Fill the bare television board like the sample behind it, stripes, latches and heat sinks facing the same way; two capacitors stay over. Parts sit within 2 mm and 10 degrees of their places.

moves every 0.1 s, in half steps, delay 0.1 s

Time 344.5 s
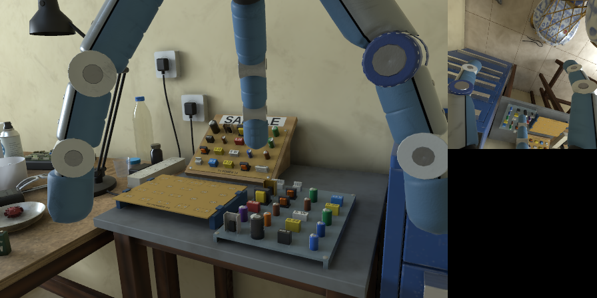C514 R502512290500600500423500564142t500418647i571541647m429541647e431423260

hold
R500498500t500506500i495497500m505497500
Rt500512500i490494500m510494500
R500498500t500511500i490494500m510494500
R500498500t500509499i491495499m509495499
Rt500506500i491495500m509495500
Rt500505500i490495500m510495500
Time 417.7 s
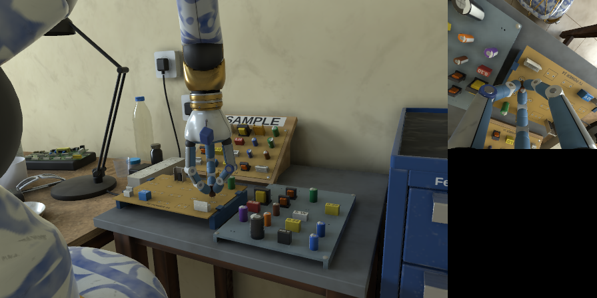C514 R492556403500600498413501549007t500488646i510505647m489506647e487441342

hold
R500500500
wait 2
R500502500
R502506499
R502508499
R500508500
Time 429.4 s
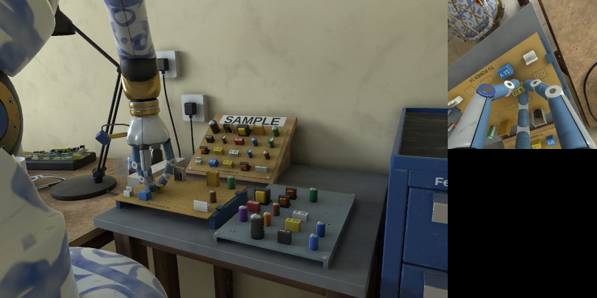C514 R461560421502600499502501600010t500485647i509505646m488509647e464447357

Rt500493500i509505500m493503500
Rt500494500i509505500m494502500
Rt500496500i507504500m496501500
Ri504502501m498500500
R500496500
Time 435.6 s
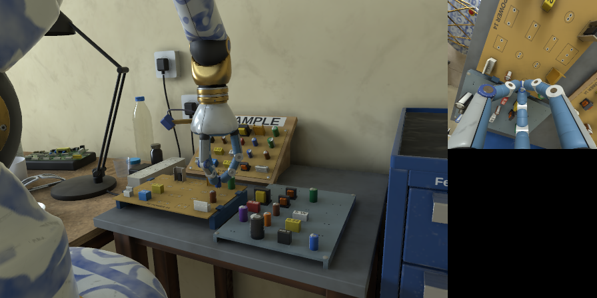C514 R493554412500600500549500587008t500488646i510505646m489506646e475443350

R481506518
R495504503
R502504499
hold
hold
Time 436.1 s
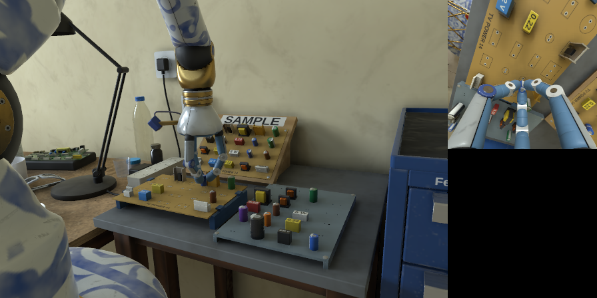C514 R487556417500600500549500587008t500488646i510505646m489506646e473445353

hold
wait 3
R500502500
R498506501500502500500
R498508501
R500508500
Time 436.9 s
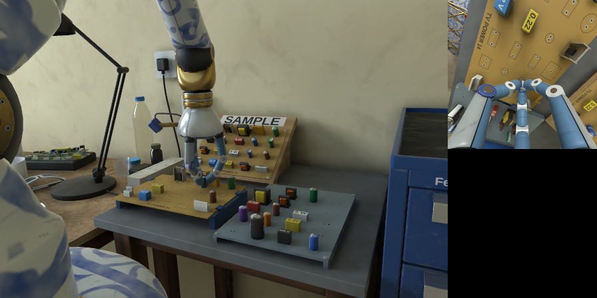C514 R487557417500600500550500587008t500488646i510505646m489506646e473445353

R500506500
R500506500
R500506500
R500506500
R500504500
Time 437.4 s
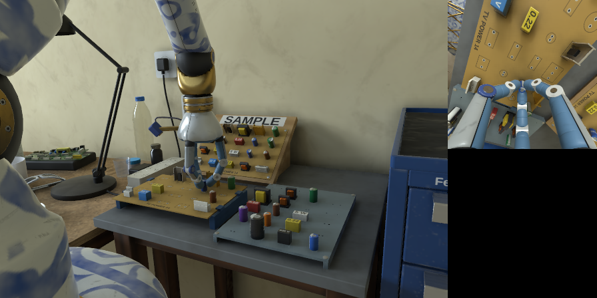C514 R487559417500600500550500587008t500488646i510505646m489506646e473446354

R500502500
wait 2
Rt500506497i491496495m508496496
Rt500502499i497498499m503498499
Rt500499500i501500500m499500500
Rt500499500i501501500m499501500
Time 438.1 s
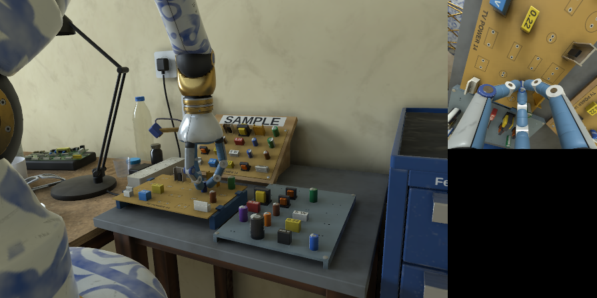C514 R487559417500600500550500587008t500488646i510505647m488506646e473447355

Rt500498500i501501500m499501500
Rt500498500i502501500m498501500
Rt500495500i505503500m496502500
Rt500492500i509505500m493504500
Rt500493500m494504500
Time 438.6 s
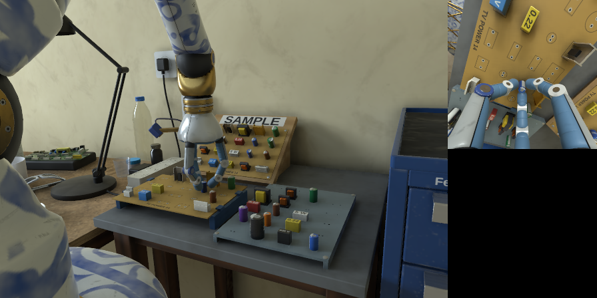C514 R487559417500600500550500587017t500483646i514508647m485508646e473447355

Rt500495500
hold
Ri501501500
hold
R500496500
R500488500
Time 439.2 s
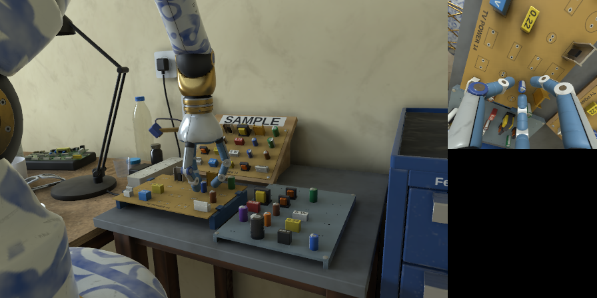C514 R487559417500600500550500587031t500476646i521512647m480512646e473447355

R503478498500502500500
R512470492500504500500
R535472477500510500500
R562480459500518500500
R582490446500526500500
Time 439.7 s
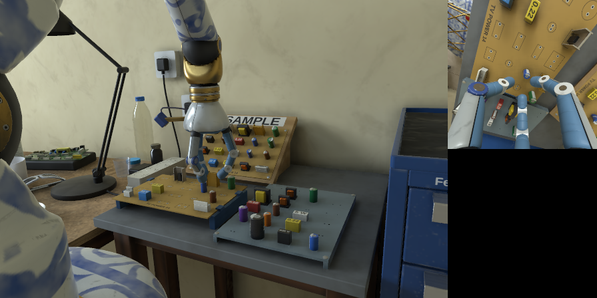C514 R493553414500600501555499583031t500476646i521512647m480512646e474443351

R595496437500530500500
R602498433498532501500
R603500432497532499500
R599506432499532498500
R594514435499530498500
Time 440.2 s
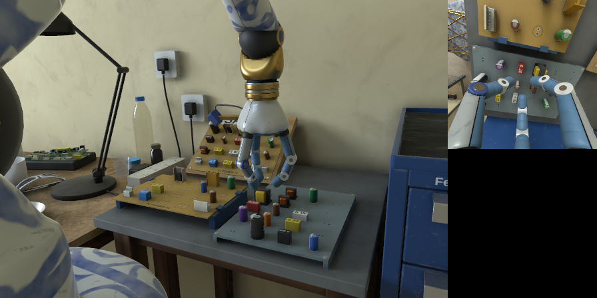C514 R519552396500600500577500564031t500476646i521512647m480512646e483440343

R573526451500522500500
R549534470500514500500
R523530485499508498500
R507520496
hold
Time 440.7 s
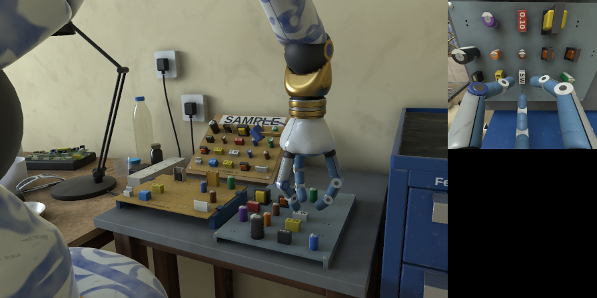C514 R534559386500600500586500551031t500476646i521512647m480512646e492443341

hold
hold
R500500500
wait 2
R500510500503500501500t500501500i497499499m502499500
R500520500t500504500i495497499m504498500
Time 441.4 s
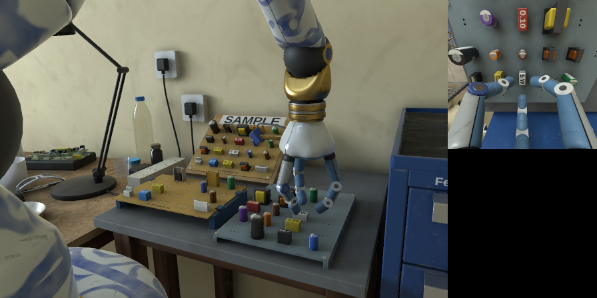C514 R534560386501600500586499551031t500476646i521512647m480512646e492444342

R500520500i495497500
R500514500t500504500m504498500
R500508500t500504500i496498500m504498500
Rt500504500i496497500m504498500
Rt500504500i496497500m504498500
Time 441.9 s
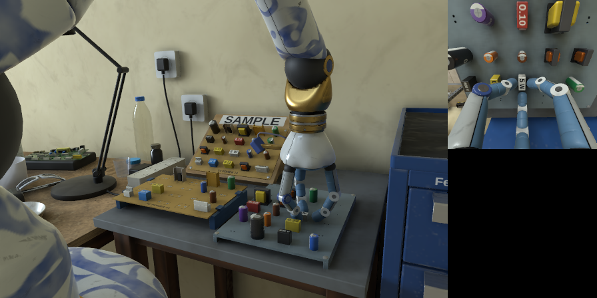C514 R534564386500600501586499551018t500482646i515509647m485509647e493446343

Rt500504500i496498500m504497500
Rt500502500i498499500m504497500
Rt500499500i500500499m504497500
Rm505498500
Rt500502499i497498499m502499499
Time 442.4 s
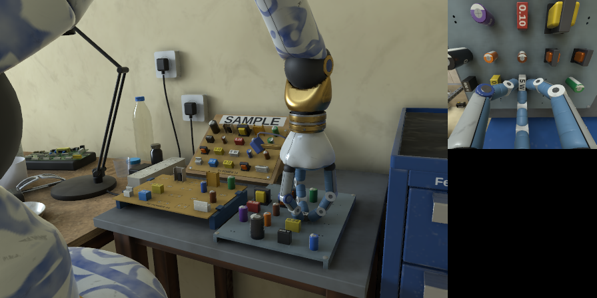C514 R534564386500600501586499551012t500484647i512508647m490505647e493446343

Rt500506498i493495497m505497496
Ri492495497m505497496
Rt500506498i492495496m506497496
hold
Rm506497497
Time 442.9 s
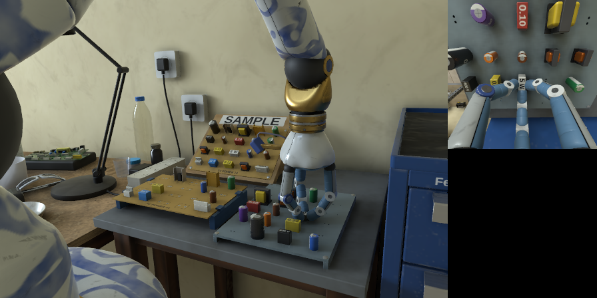C514 R534564386500600501586499551008t500486646i511507646m492504646e493446343

Rt500506497
hold
R500498500
R500494500
R499486498
R497468499
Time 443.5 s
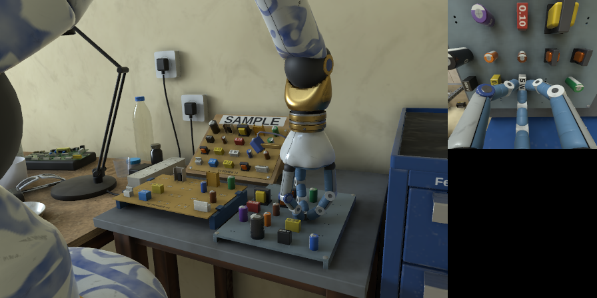C514 R534564386500600501586499551008t500486646i511507646m492505646e493445343

R494454502
R476448511
R451452523
R421468536i492494495
R400484545
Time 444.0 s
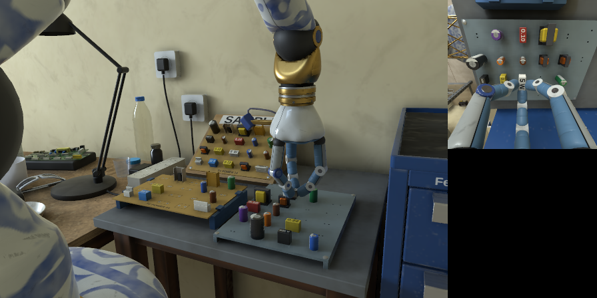C514 R528552389500600501586499551008t500486646i511507646m492505646e487439339

R392494550
R389498550498500501500
R389498550
R389500550
R392506547
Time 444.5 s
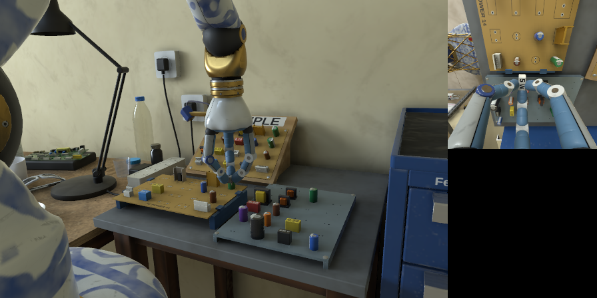C514 R499550402501600501586499551008t500486646i510507646m492504646e473437344

R400512545m506498497e469512525
R424522534
R452530522i492494495
R476526511t500507497i491493495
R492516503m507497497
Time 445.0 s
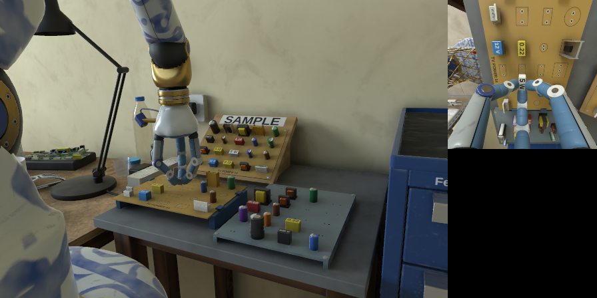C514 R476555412501600500586499551008t500486646i510507646m492505646e464441351

R500508500
R502502499i490493494
Rm507497496
hold
hold
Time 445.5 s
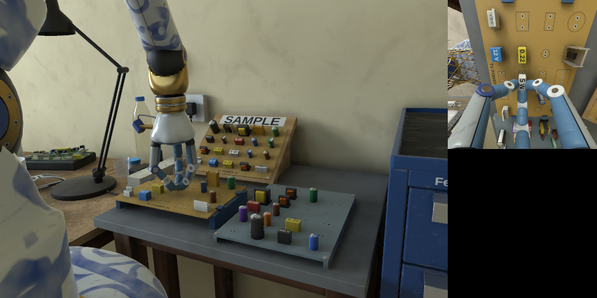C514 R475557413500600501586499551007t500486646i510507646m492505646e464442352

hold
hold
R500502500
R500506500500496500500
R501508502500494500500
R500508500
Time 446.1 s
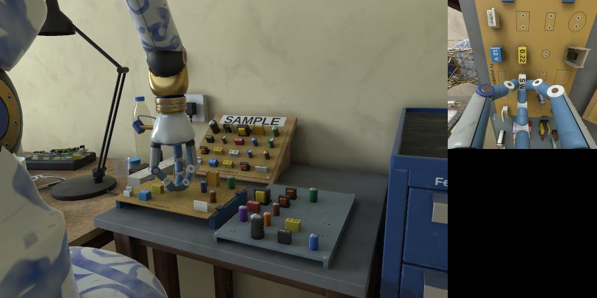C514 R475558413500600501585499552007t500486646i510507646m492505646e464442352

R500508500
R500506500
R500506500
R500506500
R500504500t499508496m506498497
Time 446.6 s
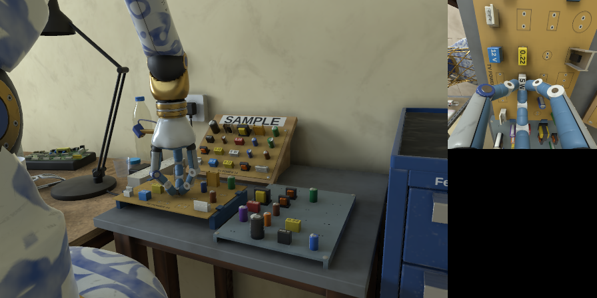C514 R475560413500600501585499553007t500486646i510507646m492505646e465443353

R500502500
hold
hold
Rt499505498i492494496m505498498
Rt500502499i497498498m502499499
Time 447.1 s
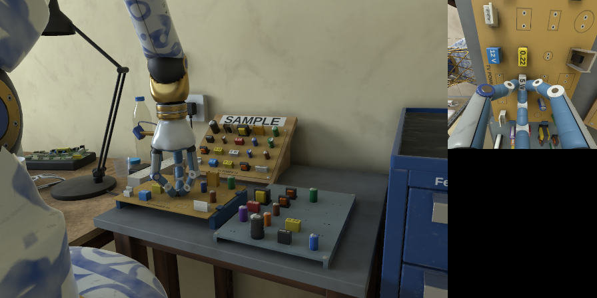C514 R475561413500600501585499553007t500486646i510507646m492505646e465443354

Rt500499500i501500500m499500500
Rt500499500i501501500m499501500
Rt500498500i502501500m498501500
Rt500498500i502501500m498501500
Rt500494500i505503500m494504500
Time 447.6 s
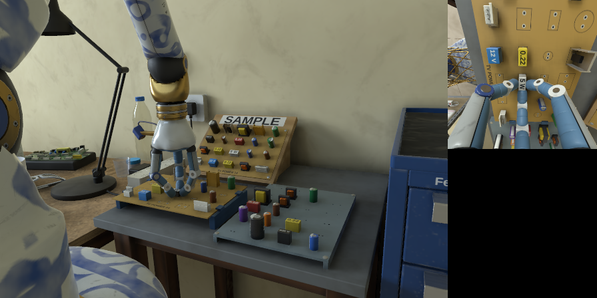C514 R475561413500600501585499553011t500484646i512509647m490506646e465443354

Rt500494500i506503500m492505500
Rt500496500m493504500
Ri504501500
R500498500i502500500
R500494500m499501500
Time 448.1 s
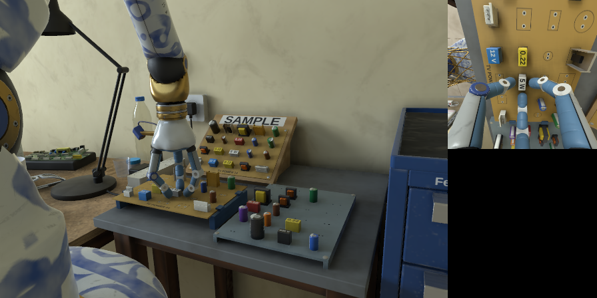C514 R475561413500600501585499553026t500478646i518512647m482510646e465443354

R502486496500502500500
R518470483500506500500
R537458469500510500500
R560456449500516500500
R579464431500520500500
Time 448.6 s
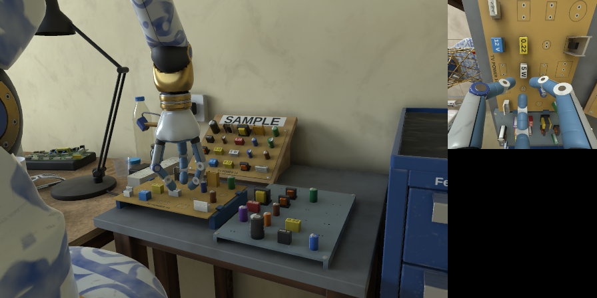C514 R479555410500600501587499550028t500478646i519511647m481511646e466439349

R588478423500524500500
R588490420497526499500
R588498420497524499500
R590500422499524498500
R590500422499526498500
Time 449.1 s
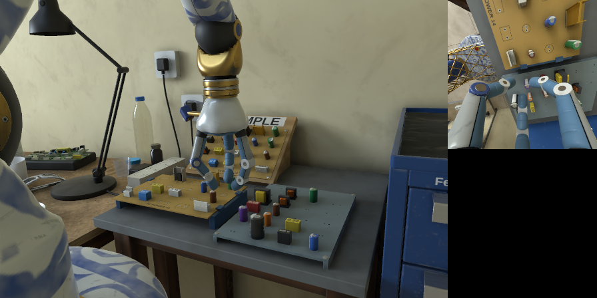C514 R502549389500600501596499529028t500478646i519511647m481511646e472432336

R590500422498526501500
R588508423500524500500
R581518427499522498500
R560530446499518498500
R538538467499512498500
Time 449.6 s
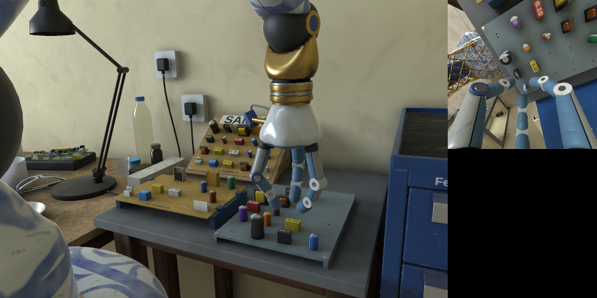C514 R526551367500600501600500506028t500478646i519511647m481511646e482431329

R519530482
R506518494
R499508498500500500500
hold
hold
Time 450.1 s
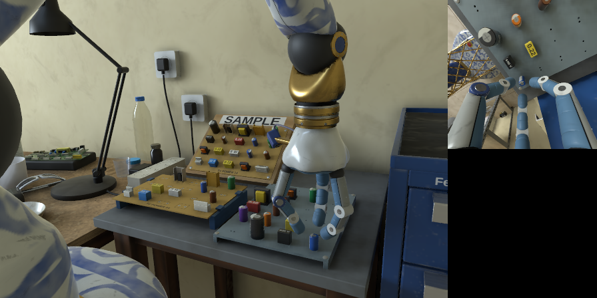C514 R531558362501600501600499500028t500478646i519511647m481511646e487434331

hold
hold
R499510503t500504500i496497500m504498500
R498522501
R500522500t500504500i496497500m504498500
R500514500t500504500i496497500m504497500
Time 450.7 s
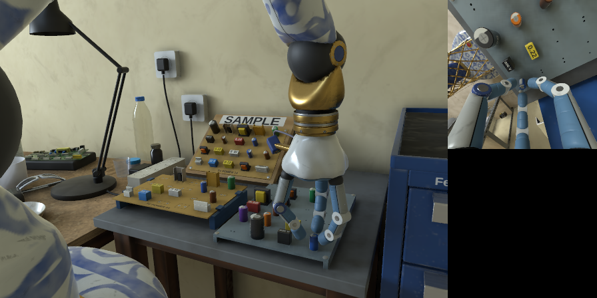C514 R531561362501600500600499500021t500481646i516509647m484510646e488436333

R500506500t500504500i496498500m504497500
R500502500t500504500i495498500m504497500
Rt500504500i495498500m504497500
Rt500504500i495497500m504498500
Rt500501499i498498498m502499498
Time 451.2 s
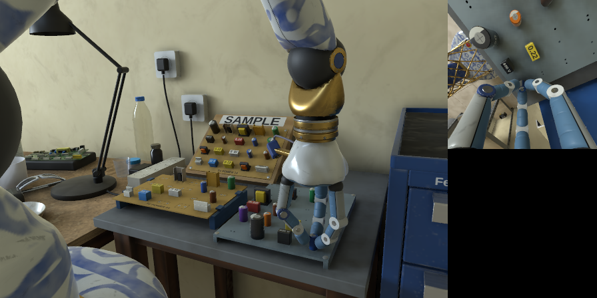C514 R531563363501600501600499501010t500487647i511507647m488507647e489437333

Rt500504498i494496496m506496496
Rt500507496i490494493m510494494
Rt500508496i489494494m511494494
Rt500508496
R500498500
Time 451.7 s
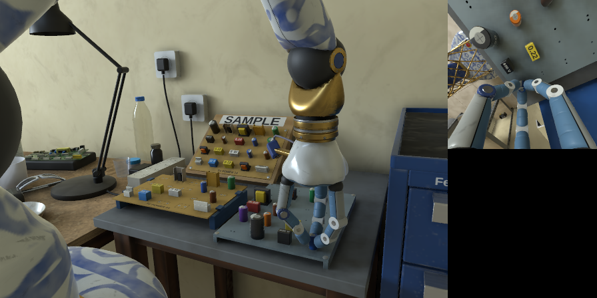C514 R531563363501600500600499501008t500487646i510506646m489506646e489437333

R500494500
R500486500
R498470501500496500500
R493456504500490500500
R484452515500472500500
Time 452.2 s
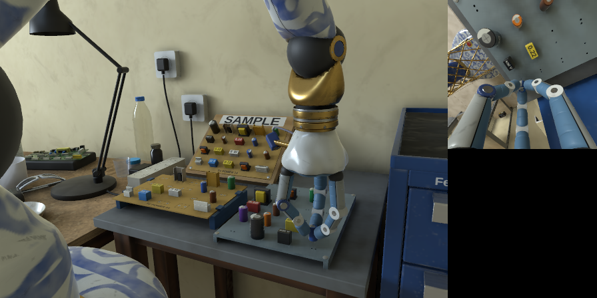C514 R531558363501600501600499503008t500487646i510506646m489506646e487435332

R473460525500450500500
R464476533500434500500
R460490538498424501500
R458496542497420499500
R455498541499420498500
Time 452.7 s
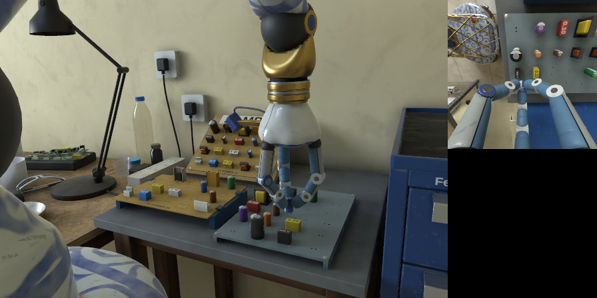C514 R522550371501600500583499556008t500487646i510506646m489506646e482431328

R454500540500420500500
R457500540501420502500
R457500540501420502500
R457500540500420500500
R457500540500420500500
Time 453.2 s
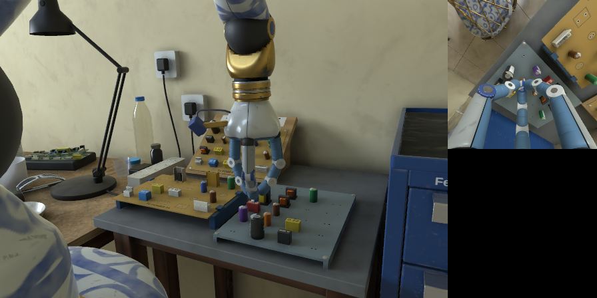C514 R510550382501600500519500598008t500487646i510506646m490506646e481432330

R457500540500420500500
R457500540500420500500
R456500539498420501500
R457500540498420501500
R457500540501420502500
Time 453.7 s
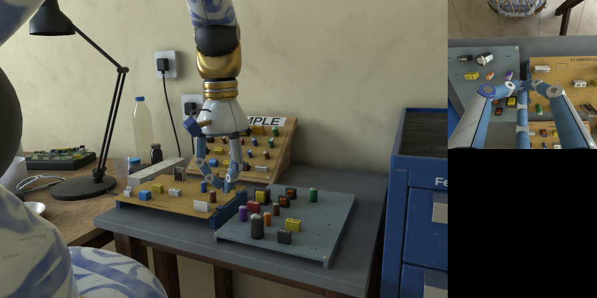C514 R498551394501600499445501583008t500487646i510506646m489506646e482434334

R457500540501420502500
R457500540500420500500
R457502540500422500500
R461506535501428502500
R470516527501446502500
